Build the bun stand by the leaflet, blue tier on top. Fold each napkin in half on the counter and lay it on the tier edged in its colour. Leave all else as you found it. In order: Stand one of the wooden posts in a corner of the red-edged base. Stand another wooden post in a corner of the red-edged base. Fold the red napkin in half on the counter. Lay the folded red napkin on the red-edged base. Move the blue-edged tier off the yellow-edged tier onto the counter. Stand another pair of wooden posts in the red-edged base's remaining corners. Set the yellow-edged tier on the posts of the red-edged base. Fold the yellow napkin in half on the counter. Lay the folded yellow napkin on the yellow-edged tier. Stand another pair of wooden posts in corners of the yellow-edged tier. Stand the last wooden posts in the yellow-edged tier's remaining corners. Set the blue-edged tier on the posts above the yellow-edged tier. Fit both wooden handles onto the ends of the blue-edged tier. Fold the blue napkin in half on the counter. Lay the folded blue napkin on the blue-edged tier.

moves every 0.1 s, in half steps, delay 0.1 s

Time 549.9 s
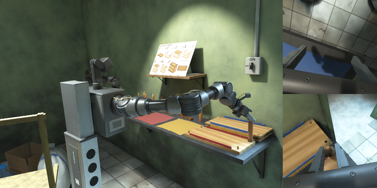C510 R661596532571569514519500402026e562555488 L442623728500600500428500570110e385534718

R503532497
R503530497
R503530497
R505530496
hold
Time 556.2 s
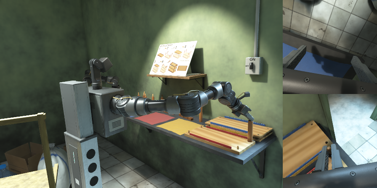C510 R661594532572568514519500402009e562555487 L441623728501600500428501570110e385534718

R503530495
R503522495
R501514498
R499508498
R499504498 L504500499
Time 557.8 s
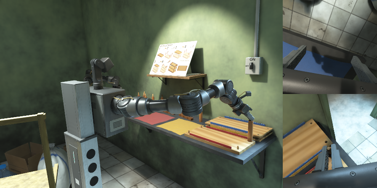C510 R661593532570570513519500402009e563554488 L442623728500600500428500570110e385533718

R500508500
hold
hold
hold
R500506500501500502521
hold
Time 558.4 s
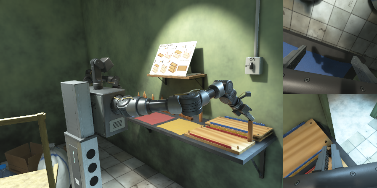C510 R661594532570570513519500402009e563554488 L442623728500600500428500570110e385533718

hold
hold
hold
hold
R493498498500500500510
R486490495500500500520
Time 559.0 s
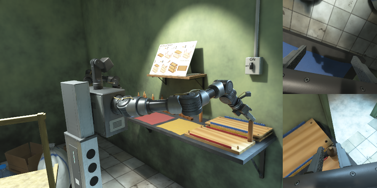C510 R660594532570571513519500402040e562554488 L442623728500600500428500570110e385534718

R478478494
R470468498
R464470512500498500500
R465480530501496502503
R465492553501492502500
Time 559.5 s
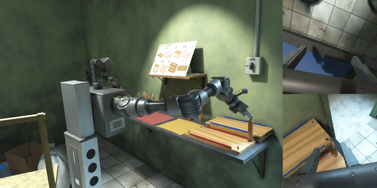C510 R653588532570570514519500402053e561555485 L442623728500600500428500570110e385533718

R463498570500488500500e508484512
R462502579500488500500e506482513
R462500581500488500500
R462502581500486500500
R462504581501486502503
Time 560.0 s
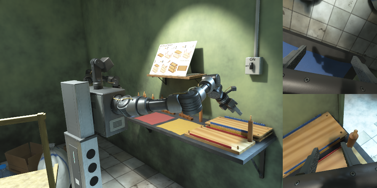C510 R644588551568570520529500404053e563551489 L442623728500600500428500570110e385533718

R462502581501486502500
R462502581500488500505
R462502579500488500500
R462502581500488500500
R464502579500486500500e513476538
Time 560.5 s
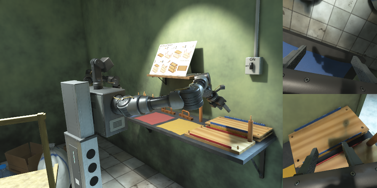C510 R635589571565571528539500408058e566547498 L442623728500600500428500570110e385533718

R462502579500486500500
R462500579501488502500
R462502581501488502503
R467506582500488500500
R469512583500488500500
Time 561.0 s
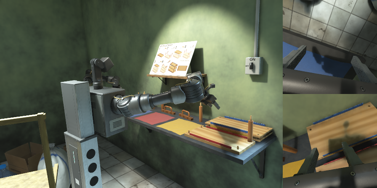C510 R624589593561571535550500413061e570541510 L442623728500600500428500570110e385533718

R474516586500488500500e512486559
R479518589500488500500e511488563
R479520589500490500500e511492570
R481522588502490499500e509496572
R481522588502490499500
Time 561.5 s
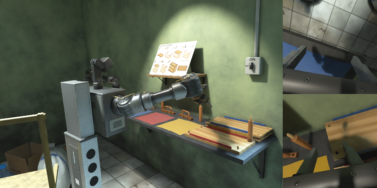C510 R619594614558571540557500418061e573539527 L442623728500600500428500570110e385533718

R480522586500490500500
R479522589500490500500
R480522586500490500500
R484518571500492500500
R487512551502494499500
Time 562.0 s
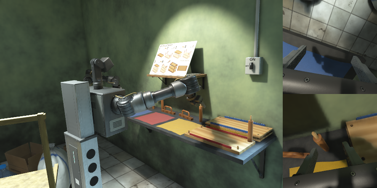C510 R614600636554571545564500423061e573540546 L442623728500600500428500570110e385533718

R493506527
hold
hold
hold
R500498500
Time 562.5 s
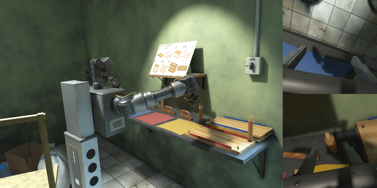C510 R613601641554571546565500424061e573541548 L442623728500600500428500570110e385533718

hold
R502496499
hold
R500498500
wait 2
R505508505
R513516511
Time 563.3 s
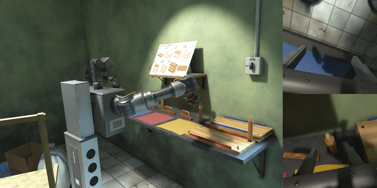C510 R613600641554571546565500424061e573541549 L442623728500600500428500570110e385533718

R521528517
R526534520
R527538524
R527536524
R524530518
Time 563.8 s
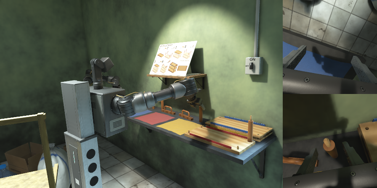C510 R620609647553571546565500424061e574546555 L442623728500600500428500570110e385533718

R518520512
R510510506
hold
hold
hold
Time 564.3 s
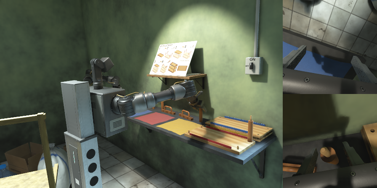C510 R622612648554571546565500424061e574549557 L442623728500600500428500570110e385533718

R500500500500500500460
R500500500500500500460
R500500500500500500460
R500500500500500500460
R500500500500500500460e499494502
hold
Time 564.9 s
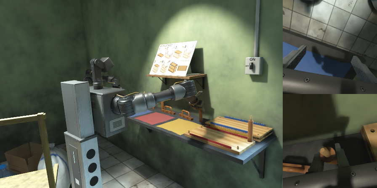C510 R622612648554571546565500424025e574548557 L442623728500600500428500570110e385533718

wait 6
R498500501
hold
hold
R495494495
R489486489
R482476480
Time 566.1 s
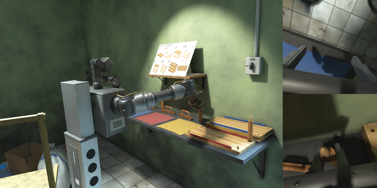C510 R621611647554571546565500424025e574547556 L442623728500600500428500570110e385533718

R476470473
R475466463500502500500
R474470449498506501500
R475472432498510501500
R476474420500512500500
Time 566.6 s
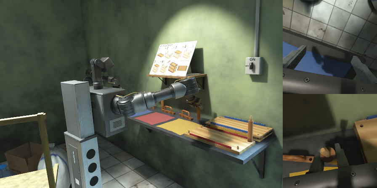C510 R615604637555571544562500422025e574542545 L442623728500600500428500570110e385533718

R477474415500512500500e496478435
R477474415500512500500
R482480420498512501500
R489488428498508501500
R498500438
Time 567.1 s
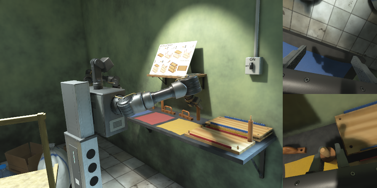C510 R610598615560570539555500416025e573539529 L442623728500600500428500570110e385533718

R503506443501502502500
R504508447
R505508449
R503506460
R502504470
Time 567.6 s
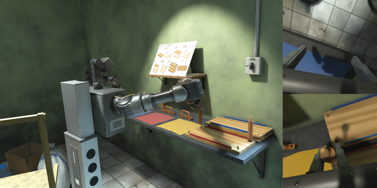C510 R611600603559571539554501416025e572543516 L442623728500600500428500570110e385533718

R502502485
hold
hold
hold
R500502500
R499506498
